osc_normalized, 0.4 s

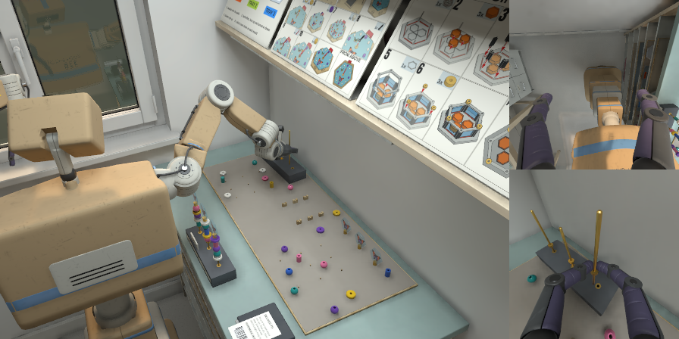R 299 -766 141, 56 -67 -49, -76 -65 0, 1, tips 0 -8 146, 0 9 146. L 397 98 320, 0 0 -100, 0 -100 0, 126, tips 0 75 146, 0 -74 147. Base. Camera -953 -87 1001, 77 -32 -56, -42 -91 -5

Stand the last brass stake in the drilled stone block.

[-0.022, -0.022, -0.019, 0.000, 0.000, 0.000, 1.00, 0.000, 0.000, 0.000, 0.000, 0.000, 0.000, 0.000, 0.000, 0.000, 0.000, 0.000, 0.000, -1.00, 0.000, 0.000, 0.000, 0.000, 0.000, 0.000, 0.000, 0.000, 0.000]
